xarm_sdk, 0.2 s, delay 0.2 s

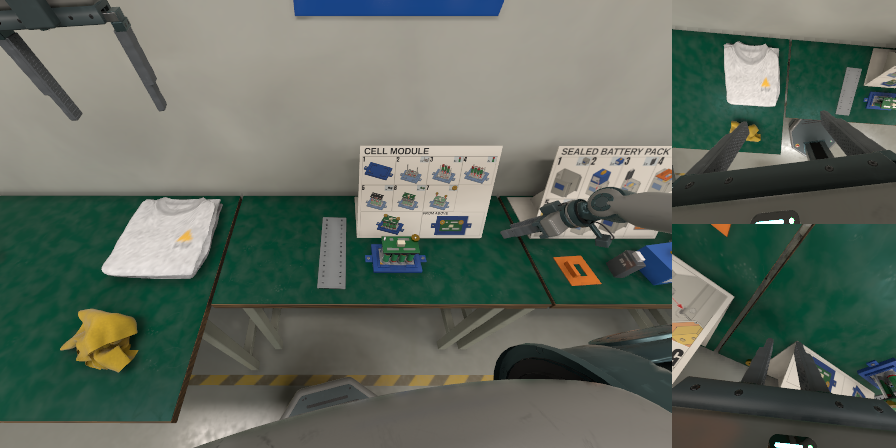R 478 -657 874, 43 17 -89, -35 94 1, 38. L 637 257 1301, 0 0 -100, 0 -100 0, 128. Base. Camera 128 -18 1534, 59 -13 -79, -22 -98 0
right.set_servo_cartesian([477.7, -656.6, 874.2, 179.4, 27.2, -159.9])
right.set_gripper_position(254)
left.set_servo_cartesian([636.6, 257.3, 1300.5, -180.0, 0.1, 0.1])
left.set_gripper_position(850)
base.move(0.0, 0.0, 0.0)

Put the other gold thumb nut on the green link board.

right.set_servo_cartesian([536.8, -677.1, 858.5, 180.1, 32.7, -155.1])
left.set_servo_cartesian([636.7, 257.3, 1300.5, -180.0, 0.1, 0.1])
base.move(0.1, -0.1, 0.0)
